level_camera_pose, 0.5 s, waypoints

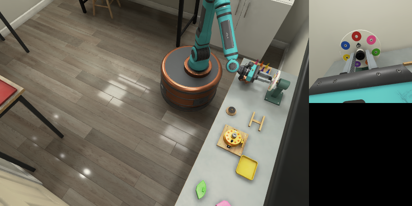R 664 1017 785, 87 0 -50, -50 -2 -87, 31. Base. Camera 1952, -3 85 52, 100 3 0
R666754446587500450450498413031 B500500500

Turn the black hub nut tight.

R666754446587500450473585454018 B500501500
